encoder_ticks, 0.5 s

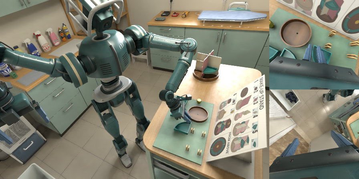R joints 13 133 -8 99 133 -91 1, 321 -467 1273, 0 0 -100, 0 100 0, 110. L joints 86 28 -117 103 -133 80 125, 505 175 914, 47 34 -81, 59 -81 0, 17. Torso joints 475. Base. Camera 822 -325 1667, -65 39 -65, 61 78 -14
2198,3566,1956,3170,3560,1008,2056,110,3031,2367,714,3215,533,2964,3466,17,475,0,0,2048

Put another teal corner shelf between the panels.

2197,3566,1956,3170,3561,1009,2056,110,3001,2355,706,3188,509,2947,3475,17,475,0,0,2048
